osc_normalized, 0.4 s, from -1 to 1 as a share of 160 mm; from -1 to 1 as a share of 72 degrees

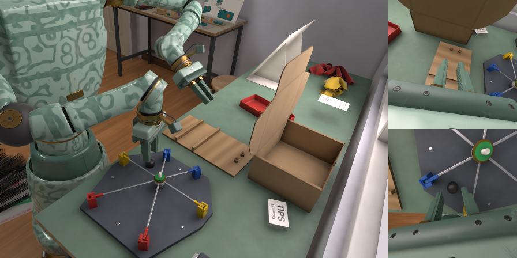R 465 14 63, 1 0 -100, 26 -96 1, 37. L 500 249 161, 82 0 -57, 1 -100 1, 20. Base. Camera 863 -413 596, -42 68 -60, 81 58 9

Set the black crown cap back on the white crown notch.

[0.000, 0.002, -0.029, 0.000, 0.000, 0.004, 0.32, 0.000, 0.000, 0.000, 0.000, 0.000, 0.000, 0.64, 0.000, 0.000, 0.000]
